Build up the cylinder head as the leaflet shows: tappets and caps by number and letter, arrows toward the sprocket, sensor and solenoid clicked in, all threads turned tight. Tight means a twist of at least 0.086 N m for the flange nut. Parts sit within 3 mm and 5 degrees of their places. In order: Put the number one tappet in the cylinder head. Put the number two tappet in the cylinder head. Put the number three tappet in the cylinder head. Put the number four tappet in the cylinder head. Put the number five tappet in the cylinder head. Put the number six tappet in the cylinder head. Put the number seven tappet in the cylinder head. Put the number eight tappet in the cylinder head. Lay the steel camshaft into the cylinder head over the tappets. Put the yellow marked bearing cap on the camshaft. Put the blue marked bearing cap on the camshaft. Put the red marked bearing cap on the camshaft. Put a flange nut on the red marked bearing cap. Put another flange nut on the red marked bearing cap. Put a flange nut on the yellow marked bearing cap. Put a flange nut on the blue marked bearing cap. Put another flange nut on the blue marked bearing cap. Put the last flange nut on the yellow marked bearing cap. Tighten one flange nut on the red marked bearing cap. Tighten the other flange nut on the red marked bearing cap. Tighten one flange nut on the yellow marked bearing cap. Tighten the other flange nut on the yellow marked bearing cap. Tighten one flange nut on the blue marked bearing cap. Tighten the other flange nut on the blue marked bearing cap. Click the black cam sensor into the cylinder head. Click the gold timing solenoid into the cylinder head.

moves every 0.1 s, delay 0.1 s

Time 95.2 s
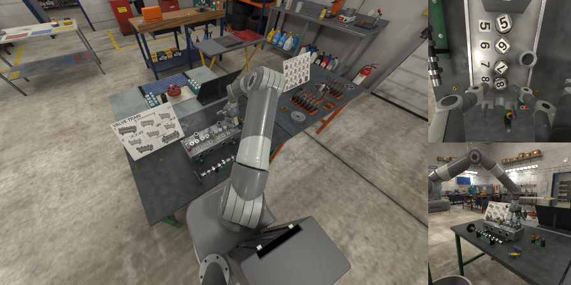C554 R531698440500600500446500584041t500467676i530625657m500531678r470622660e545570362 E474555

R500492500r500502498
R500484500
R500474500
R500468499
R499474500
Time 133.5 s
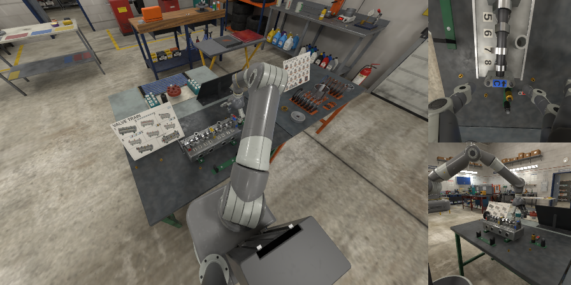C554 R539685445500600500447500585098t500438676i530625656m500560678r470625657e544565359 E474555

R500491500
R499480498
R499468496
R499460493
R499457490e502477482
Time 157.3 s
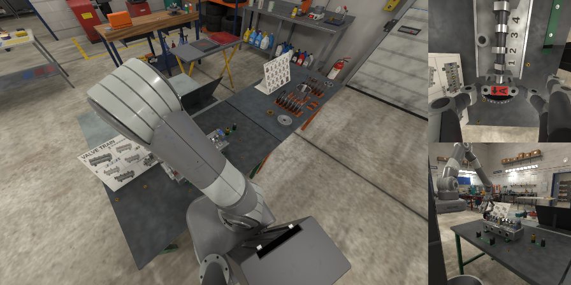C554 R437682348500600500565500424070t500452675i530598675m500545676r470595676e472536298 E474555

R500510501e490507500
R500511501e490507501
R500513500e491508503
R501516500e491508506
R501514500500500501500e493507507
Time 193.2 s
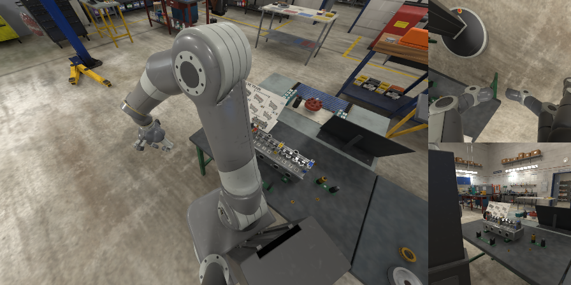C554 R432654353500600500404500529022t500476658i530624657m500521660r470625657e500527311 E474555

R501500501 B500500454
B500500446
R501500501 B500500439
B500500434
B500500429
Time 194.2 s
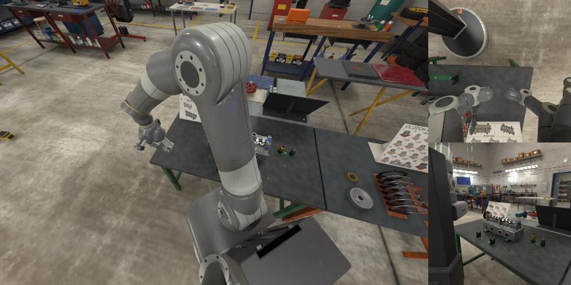C554 R432654354500600500404500529022t500476658i530624657m500521660r470625657e499527310 E474555

B500500425
B500500429
B500500434
B500500439
B500500446
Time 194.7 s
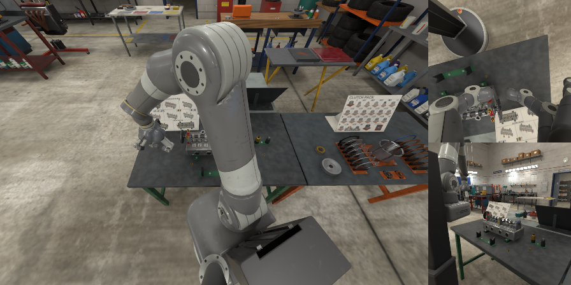C554 R432654354500600500404500529022t500476658i530624657m500521660r470625657e500527310 E474555

B500500454
B500500463
B500500472
R499500499 B500500481
B500500491
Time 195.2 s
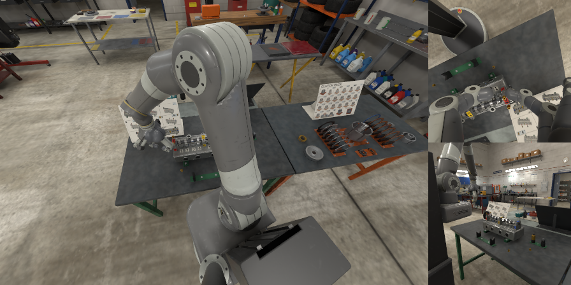C554 R432654353500600500404500529022t500476658i530624657m500521660r470625657e500527311 E474555

hold
hold
R501501500 B500500500
R502505501t500499500m500502500
R503519501502499500500
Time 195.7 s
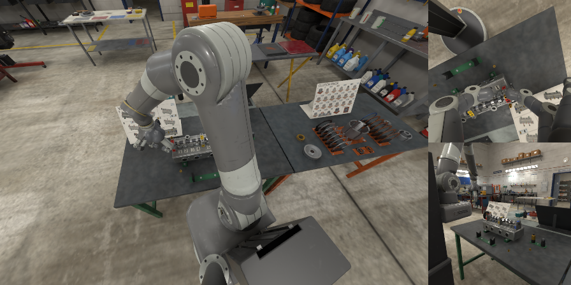C554 R432655353500600500404500529022t500476658i530624657m500521660r470625657e501527311 E474555

R505535501503498500500
R506549501504498500500
R507557502505497500500
R508560502505497500500
R509560501505497500500
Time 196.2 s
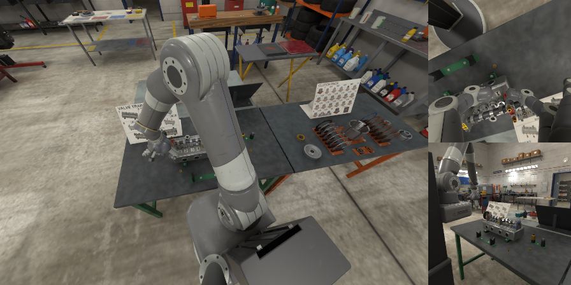C554 R435679355500600506403499525024t500475658i530624657m500523660r470625657e493533319 E474555

R509561501505497500500
R508560502506497500500
R508560502506497500500
R508558501505497501500
R506551502504498501500
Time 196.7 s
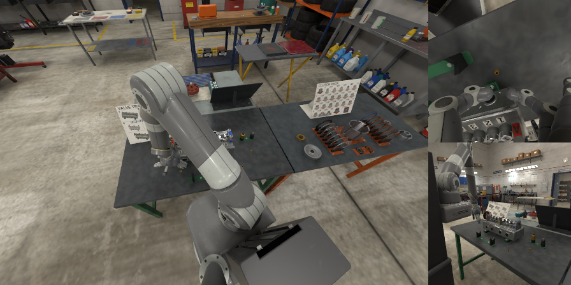C554 R440713356501599515402498520024t500475658i530624657m500523660r470625657e470549325 E474555

R503542503
R501529504
R501517503
R500507502501500500500
R499502500
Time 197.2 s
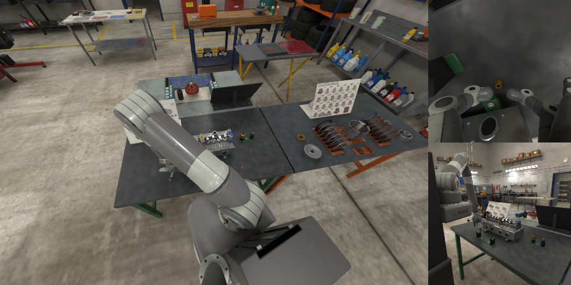C554 R441730357500599517402497518024t500475658i530624657m500523660r470625657e453566323 E474555

R500501500
hold
hold
hold
R500505500
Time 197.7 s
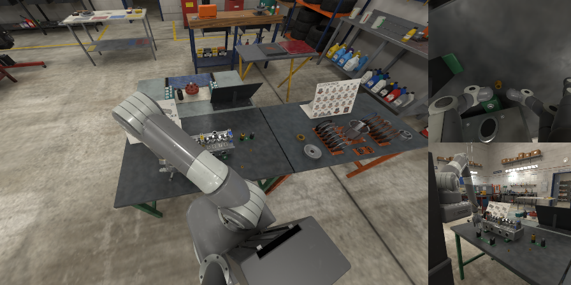C554 R441730357500598518402497518024t500475658i530624657m500523660r470625657e452567322 E474555

R501510501
R502512502
R501511502
R500509502
R500507501
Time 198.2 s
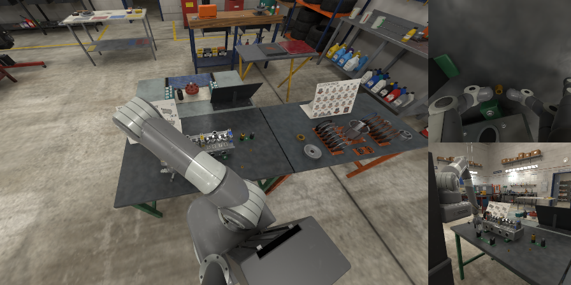C554 R442736358500598518402497518024t500475658i530624657m500523660r470625657e449571323 E474555

R500504500
R500501500
Rt500504501m500496500
Rt500505501m500495500
Rm500495500
Rt500503501m500495500
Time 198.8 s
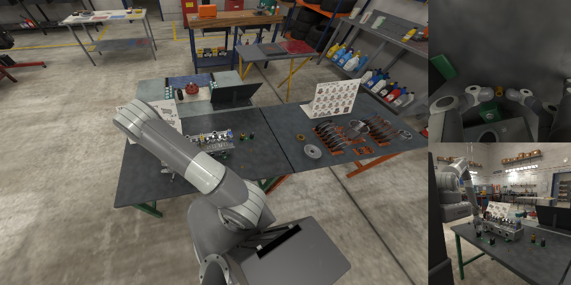C554 R442737358500598518402497518019t500478657i530624657m500520660r470625657e449573323 E474555

Rt500502500m500495500
Rt500503500m500495500
Rt500498500m500499500
Rt500500499i500498502m500498498r500498502
Rt500501499i500493506m500496498r500493506
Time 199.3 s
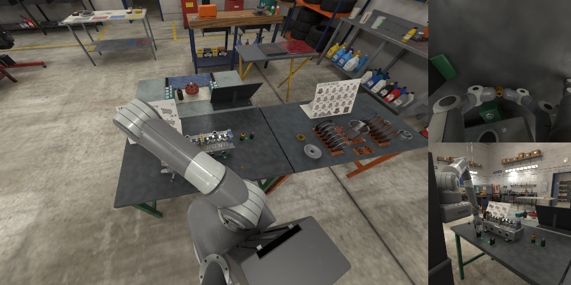C554 R442737358500598518402497518011t500481657i530624657m500515660r470625657e449573323 E474555

hold
Rt500502500i500492506r500492506
Rt500503500i500492506m500496499r500492506
Ri500492506r500492506
R501500500i500492506m500496498r500492505
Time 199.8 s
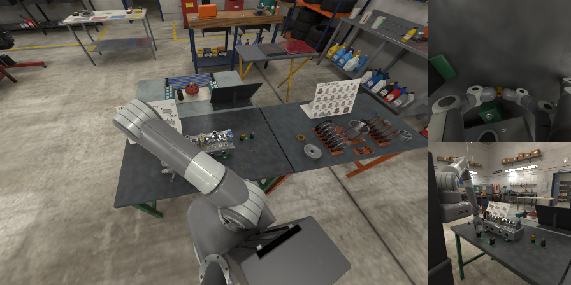C554 R441737358500598518402496518010t500481657i530619661m500514660r470615665e449573323 E474555

R501497500t500503499m500495498r500493504
R501492500i500492506r500495503
R500482498i500492505r500494503
R500470496i500492505r500494503
R500456495i500492505m500496498
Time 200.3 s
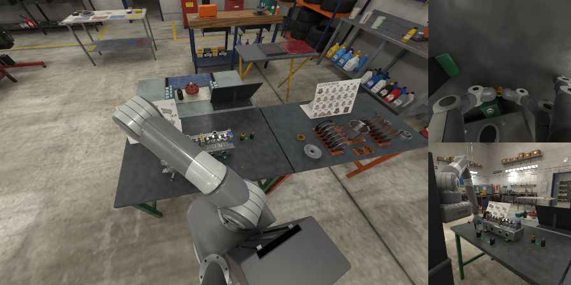C554 R442733358500598518402496518009t500481658i530611668m500514660r470605671e451569323 E474555

R501445496t500502499i500495503r500501500
R501439498
R501439501500501500500t500503499m500495498
R505440505500505500500i500498501r500499500
R510443510499511499500
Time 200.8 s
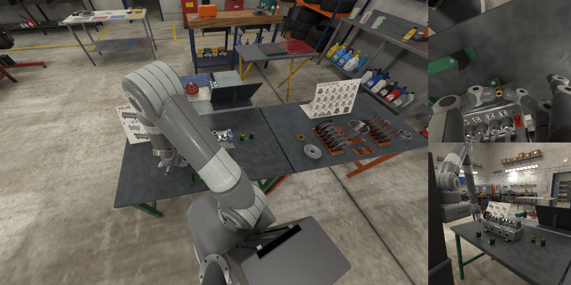C554 R442703356499598519402496519009t500481658i530603672m500514660r470604672e472544319 E474555

R519452518499519499500i500498501m500495497r500498501
R527463527499527500500i500498501r500498501
R533477533499531500500
R537489537499532499500
R540501539499532499500
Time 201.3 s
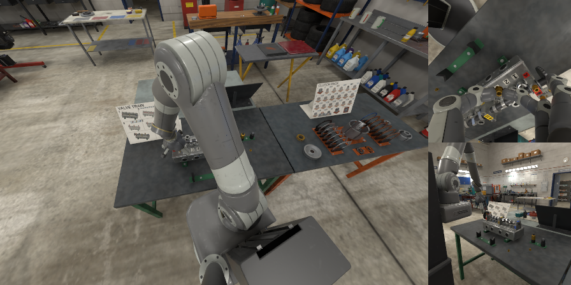C554 R454680368506598517417496555009t500482658i530601673m500514660r470601673e492532316 E474555

R541508540500532500500
R540509538500530500500
R536508535500526500500
R529508528501521499500
R522508521501516499500
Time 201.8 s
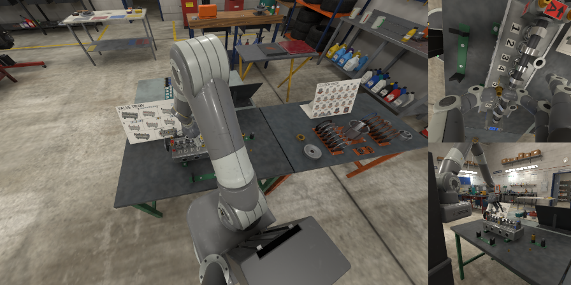C554 R475682388514599509461497592009t500482658i530601673m500514660r470600673e494537327 E474555

R512509512501510500500
R505509505
R501506501t500502499
R500503500500500500500i500503498m500497498r500503498
Ri500506497r500506497
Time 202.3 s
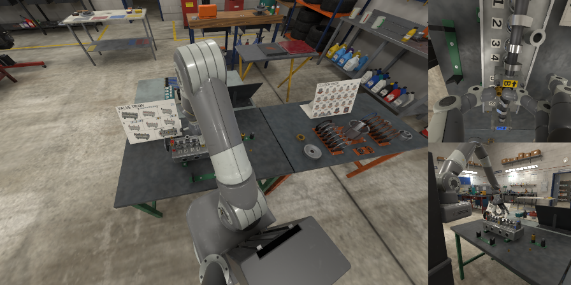C554 R482687394516598507477496597009t500482658i530601673m500514660r470600673e494541333 E474555

R500500500i500507496r500507496
Ri500506497r500506497
hold
Ri500503498r500503498
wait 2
R500504500
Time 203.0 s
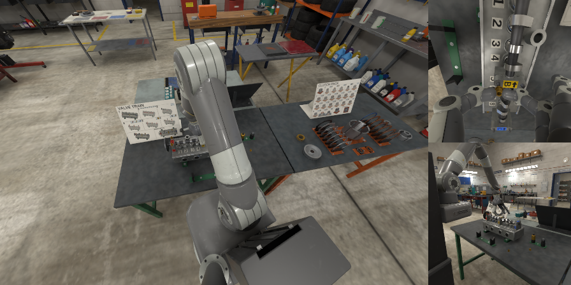C554 R482687394516598507477497597010t500482658i530609668m500514660r470609669e494541333 E474555

R501507499
R501507499
R500505500
R500505500
R500504500500502500500
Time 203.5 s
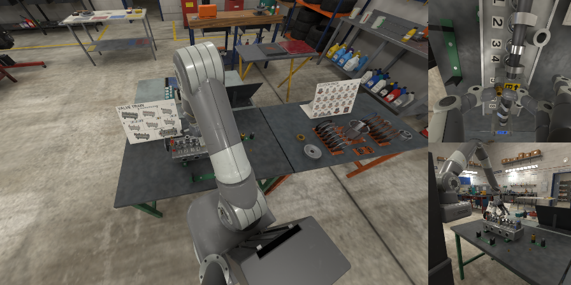C554 R482690394516598507477497597010t500482658i530610668m500514660r470610668e493543334 E474555

R500502500500514500500e498503503
R501501500500526500500
R501501500500531500500
R500501500500530500500m500496499
R500501500500520500500i500498501r500498501
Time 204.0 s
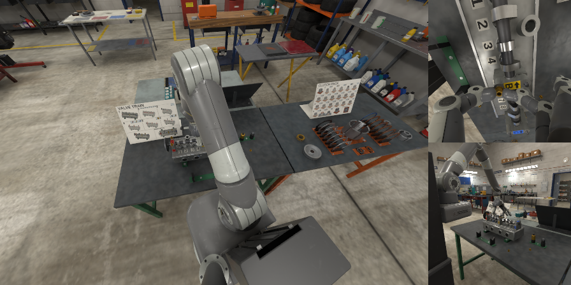C554 R482691394517598502510497599010t500482657i530610668m500514660r470610668e490545336 E474555

R500501500500508500500i500496502m500495498r500496502
R500501500500502500500i500494503r500495503
Ri500494503r500494503
Ri500495503r500495503
Rr500496503
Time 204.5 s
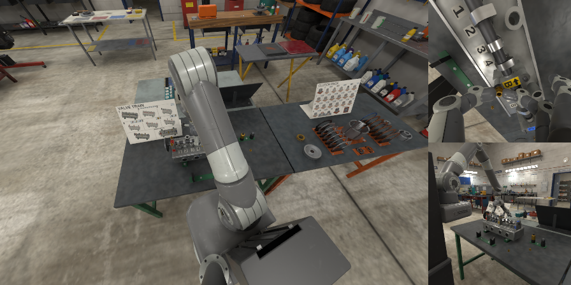C554 R482691394517598498529496596009t500482657i530604671m500514660r470605671e489546336 E474555

Rm500496498r500498501
R500500500t500501500i500501500m500499500r500501500
Rt500499500i500502499m500501500r500502498
Rt500498500m500502500
Rt500496500m500503500r500501499
Rt500495500m500504500
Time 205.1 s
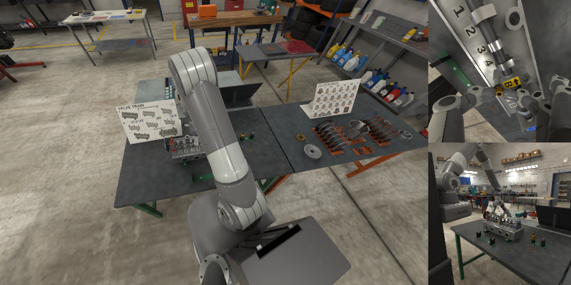C554 R482691394517598498529496596012t500481657i530603672m500516660r470603672e489546336 E474555

Ri500501499m500504500r500502499
Rt500499500i500511493m500503500r500510494
Ri500515491m500502500r500513492
Ri500516489r500513491
R501499500i500511492r500511492
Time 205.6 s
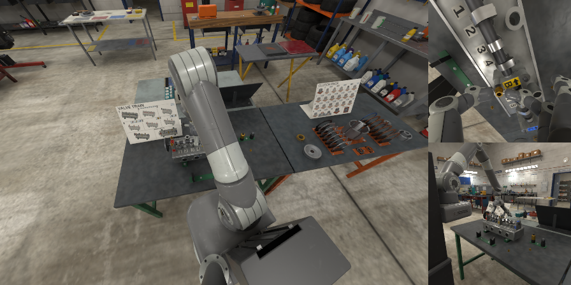C554 R482691394517598498529496596020t500477657i530613666m500520660r470612667e489546336 E474555

R501494500i500505495r500508493
R500489500r500506495
R500487499i500505496
R500487499t500499500i500503497
R500492500i500503497
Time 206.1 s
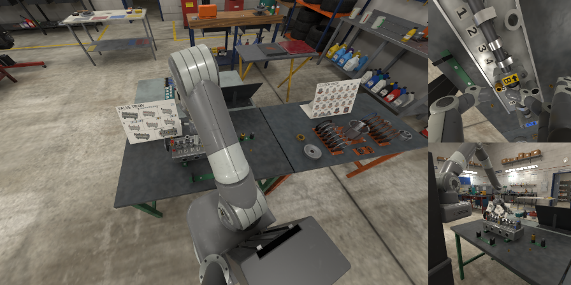C554 R482687394517598499529496596020t500477657i530619662m500521660r470624657e490544334 E474555

Ri500505496
R500500500i500505496
hold
R501499500i500504496
R504497498500501500500i500502498
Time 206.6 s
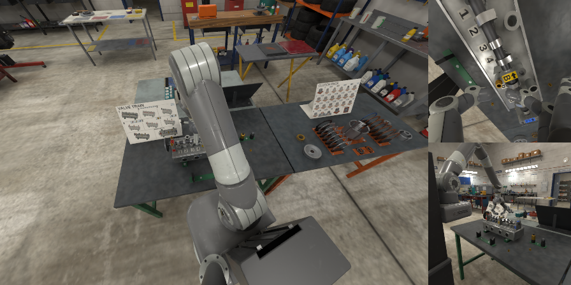C554 R482685394517598498529496596021t500477657i530623659m500521660r470624657e491543333 E474555

R511495496500502500500t500499501m500502500
R524494491500504502500
R537493486500506503500
R548493482500507503500t500499500
R553493480501508503500
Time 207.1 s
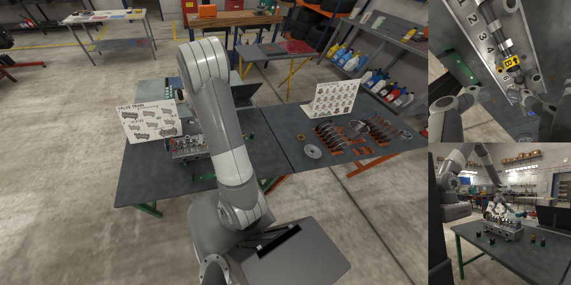C554 R493683390515599498534497594023t500476658i530624657m500522660r470624657e497538330 E474555

R553493479501508503500
R553494479500508503500
R554497479500509503500
R554502479501509503500
R552512480501509503500
